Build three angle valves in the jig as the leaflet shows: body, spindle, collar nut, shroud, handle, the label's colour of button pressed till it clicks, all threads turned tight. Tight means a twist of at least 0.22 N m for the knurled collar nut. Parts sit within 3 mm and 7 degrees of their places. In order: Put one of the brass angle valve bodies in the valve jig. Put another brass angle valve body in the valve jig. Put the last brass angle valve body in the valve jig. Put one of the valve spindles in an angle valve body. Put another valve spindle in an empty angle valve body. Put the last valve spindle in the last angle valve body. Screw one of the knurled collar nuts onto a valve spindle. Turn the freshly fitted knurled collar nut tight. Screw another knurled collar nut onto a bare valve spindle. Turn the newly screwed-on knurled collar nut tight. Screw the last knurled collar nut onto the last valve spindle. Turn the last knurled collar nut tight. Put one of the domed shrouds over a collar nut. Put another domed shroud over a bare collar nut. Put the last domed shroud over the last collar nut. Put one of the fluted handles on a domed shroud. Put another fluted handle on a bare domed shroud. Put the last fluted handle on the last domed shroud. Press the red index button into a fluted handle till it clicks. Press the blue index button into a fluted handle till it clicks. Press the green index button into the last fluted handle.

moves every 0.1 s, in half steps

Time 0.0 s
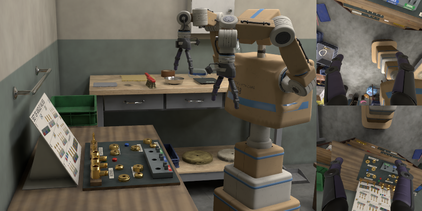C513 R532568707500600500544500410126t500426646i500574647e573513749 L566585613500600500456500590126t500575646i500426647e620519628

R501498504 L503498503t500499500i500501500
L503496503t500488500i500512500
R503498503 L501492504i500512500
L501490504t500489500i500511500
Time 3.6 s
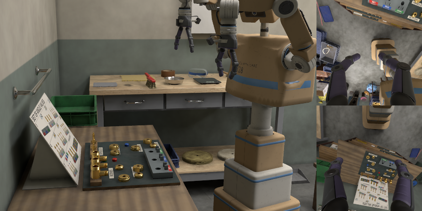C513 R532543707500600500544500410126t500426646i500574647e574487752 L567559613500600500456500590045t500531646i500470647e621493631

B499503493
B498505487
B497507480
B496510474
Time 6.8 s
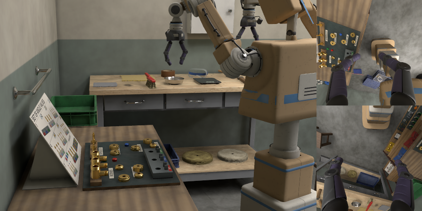C513 R615543746500600500413500451126t500426646i500574647e662487708 L523559707500600500587500549045t500531646i500470647e545493652

B493520447
B494517453
B495516458
B495514465
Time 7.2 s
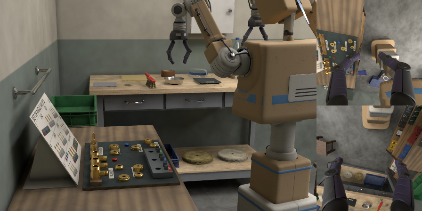C513 R624543742500600500407500463126t500426646i500574647e665487698 L527559716500600500593500537045t500531646i500470647e541493660

B496511471
B497508477
B498506484
B498504490
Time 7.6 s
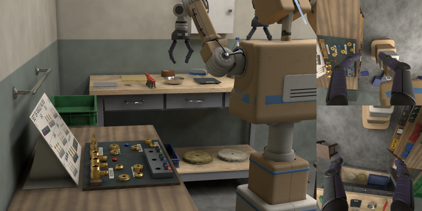C513 R628543740500600500405500469126t500426646i500574647e666487693 L529559720500600500595500531045t500531646i500470647e540493663

hold
hold
hold
hold
hold
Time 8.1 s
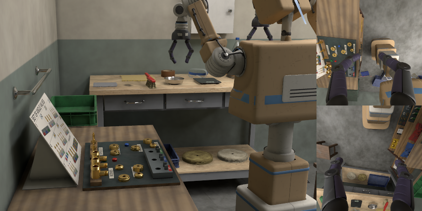C513 R628543740500600500405500469126t500426646i500574647e666487692 L529559720500600500595500531045t500531646i500470647e540493664

L506504500501502498500
L513516504500502494500
L520528508498504487500
L528536511497506482500
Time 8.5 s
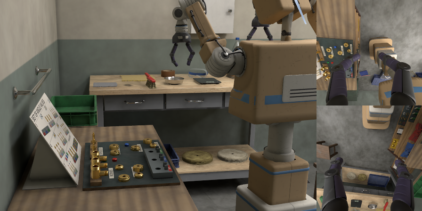C513 R628543740500600500405500469126t500426646i500574647e666487692 L532563722507600499596494529045t500531646i500470647e538495665

L536546513499506477500
L541554515500506473500
L547558517499504468500
L552560516499502462500
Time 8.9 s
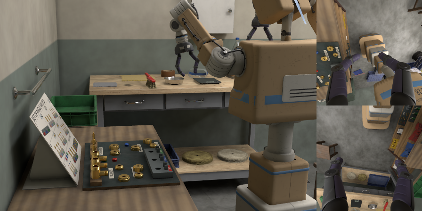C513 R628543740500600500405500469126t500426646i500574647e666487692 L542575725527596497593475525045t500531646i500470647e529503669

L556562515501500456500
L555562513502496453500
L547560511501490450500
L538558506499482449500e430596489
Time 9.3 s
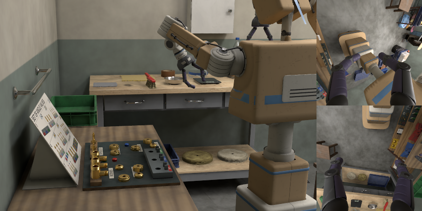C513 R628543740500600500405500469126t500426646i500574647e666487692 L553588729558582498579445529045t500531646i500470647e516519671

L525558500497476449500e429600473
L513556493496470446500e430604457
L497554489495464448500
L479548485494458452500
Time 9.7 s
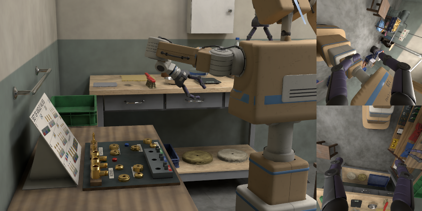C513 R628543740500600500405500469126t500426646i500574647e666487692 L555600728582556511546424546045t500531646i500470647e502540663

L460546479492450453500
L442538471492446458500
L422532461492444460500
L406522452492444466500
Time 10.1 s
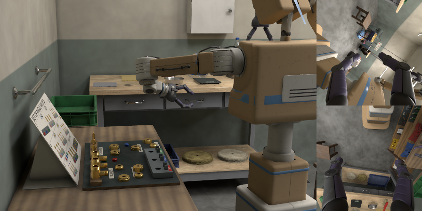C513 R628543740500600500405500469126t500426646i500574647e666487692 L541607723585533541502420560045t500531646i500470647e492558640

L394514444490442472500
L383504432490442478500
L385494420490446484500
L392492411485450489500
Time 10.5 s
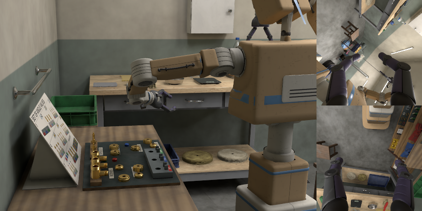C513 R628543740500600500405500469126t500426646i500574647e666487692 L516608708566527570466428560045t500531646i500470647e490558614

L401500400475454492500
Re491504501 L417514392464458493500e517424432
L427530379452458491500e519410453
L443542373442460490500e520406477
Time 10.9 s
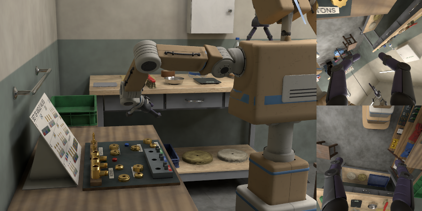C513 R628543740500600500405500469126t500426646i500574647e666488692 L497613685544546577443448564045t500531646i500470647e494541598

L451546363436460490500e521406494
L456542358435460492500e521408513
L462530362437462495500e520414531
L465516370440462498500e519418546
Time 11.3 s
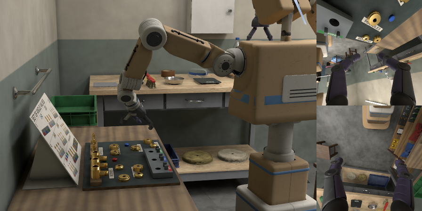C513 R628543740500600500405500469126t500426646i500574647e666488693 L487622656527576559422481560045t500531646i500470647e499521599

L471504386445466502500e518428556
L475494398448470505500e519438567
L480486410452472506500e519448573
L482482425458476508500e517460572
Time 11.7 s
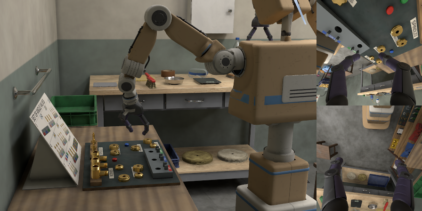C513 R628543740500600500405500469126t500426646i500574647e666488692 L481622635513594533410497544045t500531646i500470647e503507612

L485480434462480507500e515470572
L488480446466482508500e513478571
L490480457472484508500e513486565
L492480464474486509500e511490558
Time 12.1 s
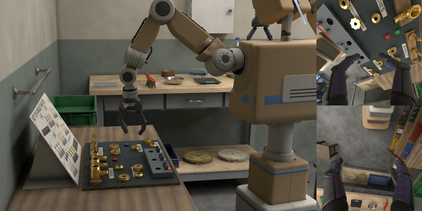C513 R628543740500600500405500469126t500426646i500574647e666488692 L478618624505599512405501532045t500531646i500470647e506502626

L494482471479490506500e510496549
L494484479484492505500e508500542
L498490485488494505500e505502531
L501492490e502502520
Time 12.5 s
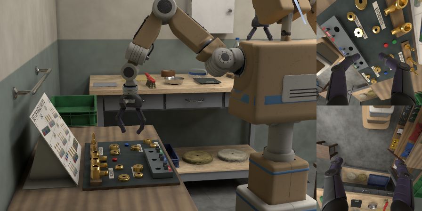C513 R628543740500600500405500469126t500426646i500574647e666488692 L476616620501600501404500527045t500531646i500470647e509501635

L502494494497500501500
hold
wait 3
L502496501
hold
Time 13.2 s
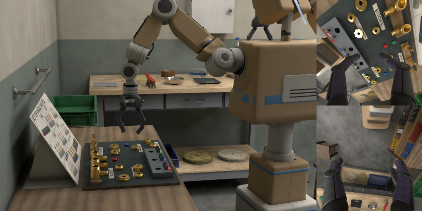C513 R628543740500600500405500469126t500426646i500574647e666488692 L476616619500600500404500527045t500531646i500470647e509501636

L502494501
hold
hold
L503498499
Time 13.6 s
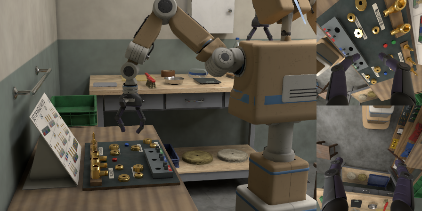C513 R628543740500600500405500469126t500426646i500574647e666488692 L476615620500600500404500527045t500531646i500470647e509500636

L495500488499496502500
L481502467499490502500
L465506445500484500500
L454514427500478500500
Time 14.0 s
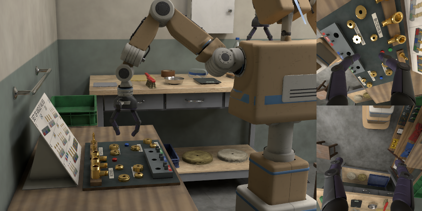C513 R628543740500600500405500469126t500426646i500574647e666488692 L470617612500600500402500519045t500531646i500470647e506503631

L450524419499476502500
L447530416499476502500
L448532419499476502500
L450534419499476502500
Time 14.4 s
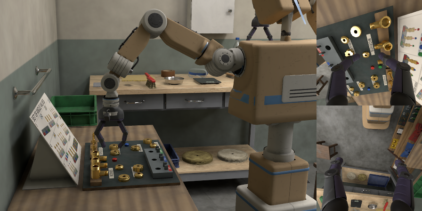C513 R628543740500600500405500469126t500426646i500574647e666488692 L459624594500600500400500501045t500531646i500470647e499513618

L449534421499476502500
L453528429499478502500
L462522440499482502500
L475512459499488502500
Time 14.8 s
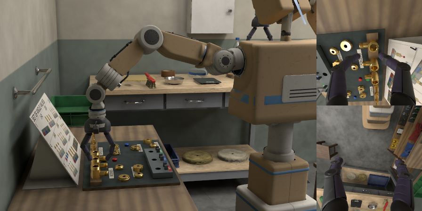C513 R628543740500600500405500469126t500426646i500574647e666488693 L449630581501600500401501487045t500531646i500470647e495527605

L486504477499492504500
L494500486
L497498491499498502500
hold
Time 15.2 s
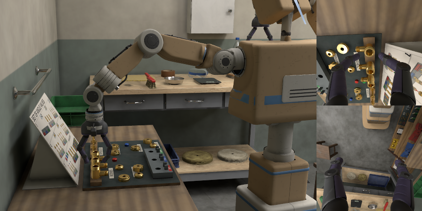C513 R628543740500600500405500469126t500426646i500574647e666488693 L447631578500600500401500484045t500531646i500470647e495530602

hold
hold
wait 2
L504508499
L503518499
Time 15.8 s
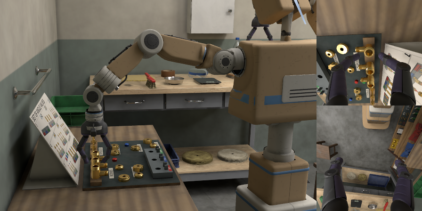C513 R628543740500600500405500469126t500426646i500574647e666488693 L447632578500600500401500484045t500531646i500470647e494531602

L503524499
L503522499t500494500i500506500
L503518499t500488500i500512500
L503510499t500488500i500512500
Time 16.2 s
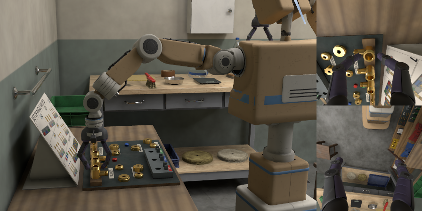C513 R628543740500600500405500469126t500426646i500574647e666488693 L447637578500600500401500484034t500525646i500475647e494535601

Lt500496499i500506498
Lt500489496i500518493
Lt500479490i500532484
Lt500473487i500538480
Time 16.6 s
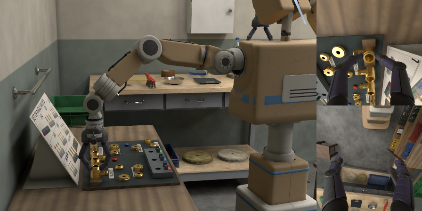C513 R628543740500600500405500469126t500426646i500574647e666488693 L447638578500600500401500484025t500521645i500480646e494535601

hold
Lt500480492i500531486
Lt500486495i500522492
Lt500489497i500518494
hold
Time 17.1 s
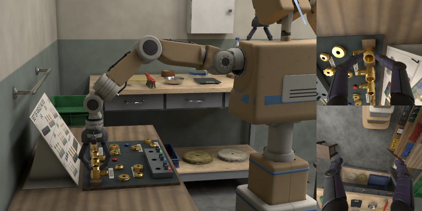C513 R628543740500600500405500469126t500426646i500574647e666488693 L447638578500600500401500484024t500521645i500480646e494535601

hold
L503476499502500501500
L504456499
L512448502t500487495i500520492
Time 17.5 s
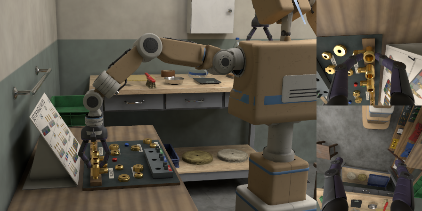C513 R627543740500600500405500469126t500426646i500574647e666488693 L447634578500600500401500484025t500521646i500480646e494532601

L525450506t500484493i500524490
L552460516t500481492i500528488
L580474525t500479491i500531485e510444541
L597486531t500477489i500535482
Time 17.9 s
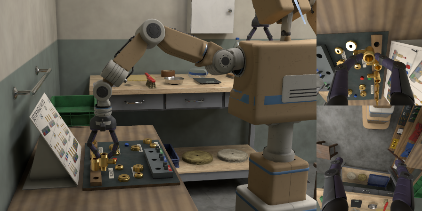C513 R628543740500600500405500469126t500426646i500574647e666488693 L457627581499600500401499484024t500520645i500480646e497520607

L601492532501502498500t500474487i500538479
L601496532
L602500530t500475488
L605504533
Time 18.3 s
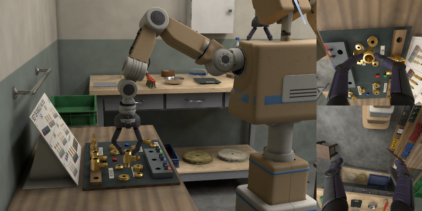C513 R628543740500600500405500469126t500426646i500574647e666488693 L478627588499600500401499484023t500519645i500480646e500511615

L603504532
L595504530501502498500
L585506524e500498513
L564506518
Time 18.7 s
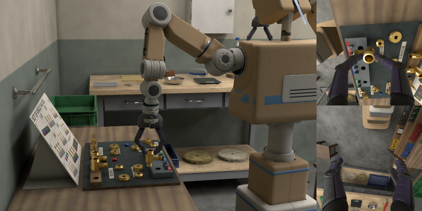C513 R628543740500600500405500469126t500426646i500574647e666488692 L498629594499600500401499485023t500519645i500480646e502508618

L539502510
L523500507
L514498502
hold
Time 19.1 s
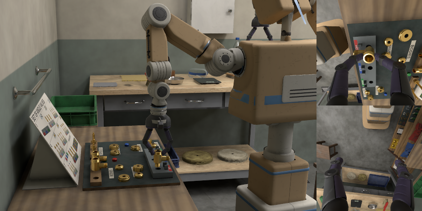C513 R628543740500600500405500469126t500426646i500574647e666488692 L503630596500600500401500485023t500519645i500480646e501508618

hold
hold
hold
hold
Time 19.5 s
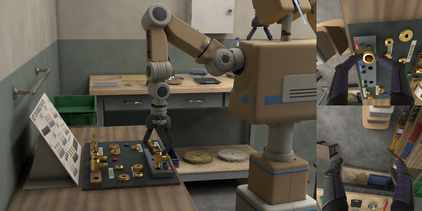C513 R628543740500600500405500469126t500426646i500574647e666488693 L503630596500600500401500485023t500519645i500480646e501509618

L504498499
L505502497500498500500
L505504497
L503506497
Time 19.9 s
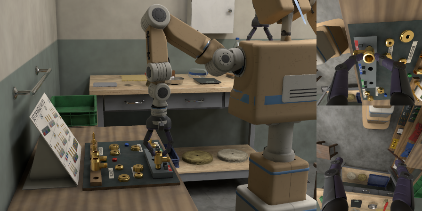C513 R628543740500600500405500469126t500426646i500574647e666488693 L504631596500600500401500484023t500519645i500480646e501510618

L503506499
L503506499
L503506499
L503504499
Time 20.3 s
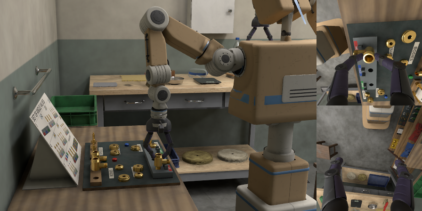C513 R628543740500600500405500469126t500426646i500574647e666488693 L504633596500600500401500484023t500519645i500480646e500512617

L503504499
L503506499
L503506499
L501506498
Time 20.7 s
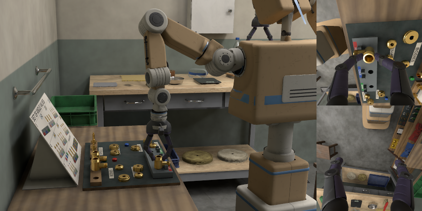C513 R628543740500600500405500469126t500426646i500574647e666488693 L504636596500600500401500484023t500519645i500480646e499513616

hold
L503498497
hold
hold
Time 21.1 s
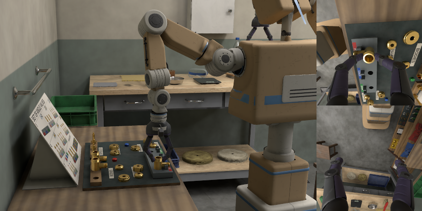C513 R628543740500600500405500469126t500426646i500574647e666488693 L504636596500600500401500484023t500519645i500480646e498514615

hold
Lt500487495i500521492
Lt500501500i500501500
Lt500502500i500498500
Lt500503500i500496500
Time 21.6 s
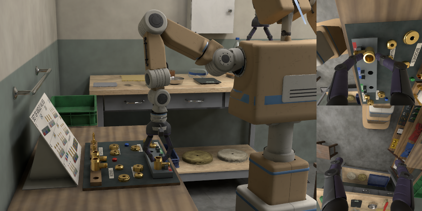C513 R628543740500600500405500469126t500426646i500574647e666488693 L504636596500600500401500484028t500522645i500478647e498514615

Lt500507500i500492500
Lt500509500i500492500
hold
L502494501t500503500
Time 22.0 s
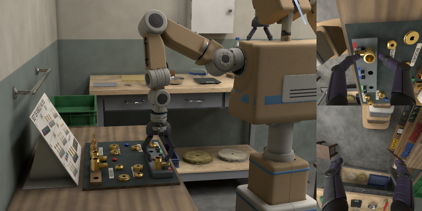C513 R628543740500600500405500469126t500426646i500574647e666488693 L504636596500600500401500484045t500531645i500470647e498514615

L500476500
L492460500
L463458499500500500500
L429470499
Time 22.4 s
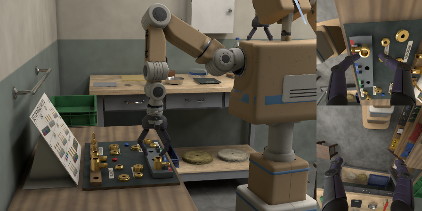C513 R628543740500600500405500469126t500426646i500574647e666488693 L498629596500600500401500484045t500531645i500469647e501509618

L408484500
L395492501
L393498500e484526499
L393502500t500500501
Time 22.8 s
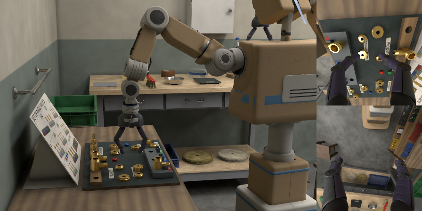C513 R628543740500600500405500469126t500426646i500574647e666488693 L475629596501600500401501484045t500531645i500469647e500511619

L396504499
L397504501
L401504500
L410506499
